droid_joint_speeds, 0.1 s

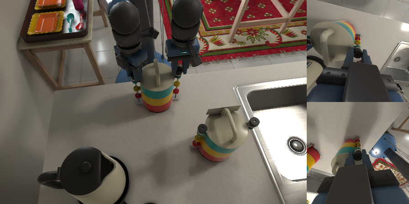R joints -13 50 58 0 -108 62, 678 -76 186, 0 0 -100, -75 -66 0, 26. L joints -13 50 58 0 -108 -166, 679 80 187, 0 0 -100, -2 100 0, 26. Torso joints 802. Base. Camera 1115 -52 724, -51 4 -86, 13 99 -3

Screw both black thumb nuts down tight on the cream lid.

[0.00, 0.01, -0.01, 0.00, 0.00, -0.76, 0.56, 0.01, -0.03, 0.06, 0.00, -0.03, 0.77, 0.57, 0.000, 0.000, 0.000, 0.00]
